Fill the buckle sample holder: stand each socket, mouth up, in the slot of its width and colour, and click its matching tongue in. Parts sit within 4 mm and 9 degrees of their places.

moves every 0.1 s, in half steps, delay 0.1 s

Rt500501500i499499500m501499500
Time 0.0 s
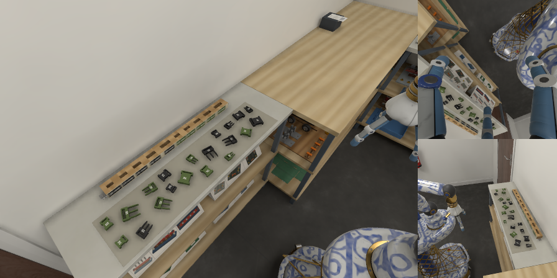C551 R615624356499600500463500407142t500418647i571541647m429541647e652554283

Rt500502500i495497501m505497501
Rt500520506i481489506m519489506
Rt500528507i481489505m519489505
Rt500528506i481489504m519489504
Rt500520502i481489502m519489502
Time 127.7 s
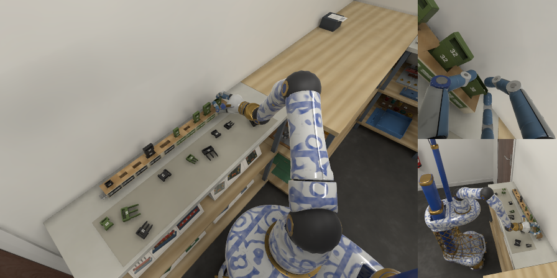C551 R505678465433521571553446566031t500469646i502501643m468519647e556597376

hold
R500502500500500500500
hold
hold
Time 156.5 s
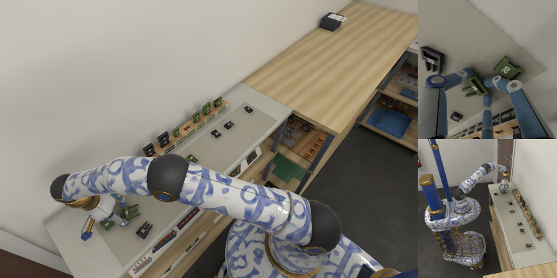C551 R414696329519598507423511563038t500461647i502501642m466520646e476602313

hold
Rt500507500m504498501
hold
Rm504497500
Rt500503499m505497499
Rt500504499m506496499
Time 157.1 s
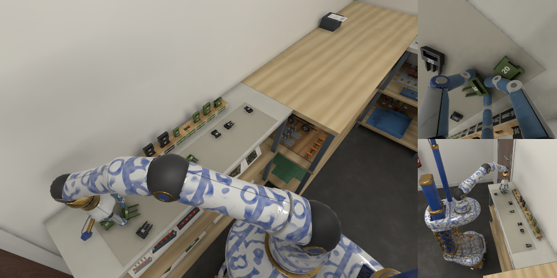C551 R414696329519598507423511563032t500467647i502501642m468519647e476602313

Rt500505498m506495498
Rt500505498m505494498
Rt500506498m505493498
Rm504492499
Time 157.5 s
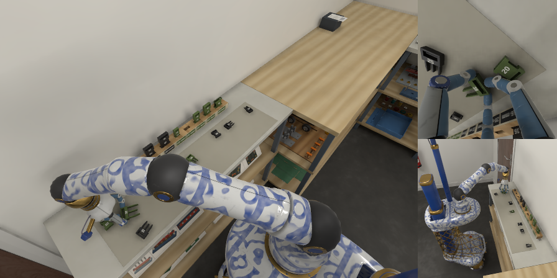C551 R414696329519598507423511563031t500468646i502501642m469519647e476602313

Rt500506499m503492499
hold
hold
hold
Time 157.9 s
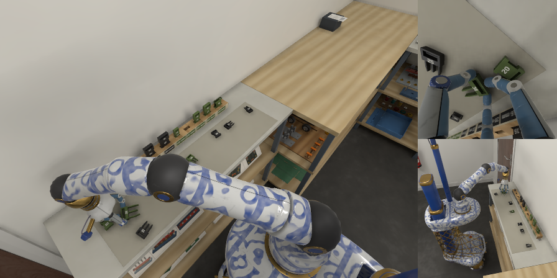C551 R414696329519598507423511563031t500468647i502501642m468518647e476602313

hold
R512482512503502504500
R524466529507506507500
R546456552510512515500
R563460570515518522500
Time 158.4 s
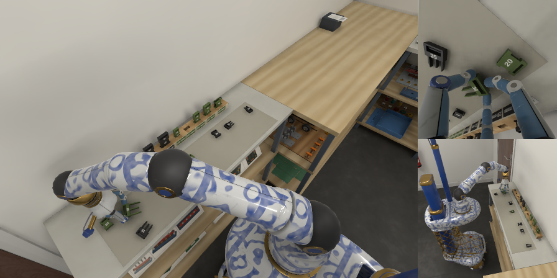C551 R417692333516598510424506565032t500468647i502501642m468518647e481591314

R579460588516524530500
R588462594517526534500
R593464598515528536500
R591468596513528536500
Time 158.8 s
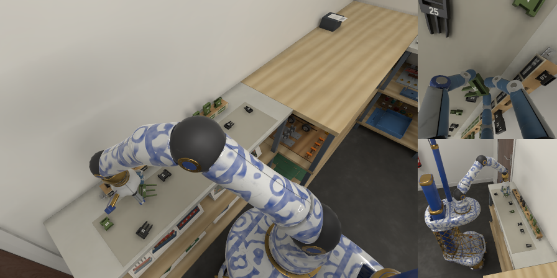C551 R433684352496598521438481577032t500468647i502501642m468518647e498570315

R591470598511530537500
R591472598510532539500
R589474598508534541500
R587476599508534541500
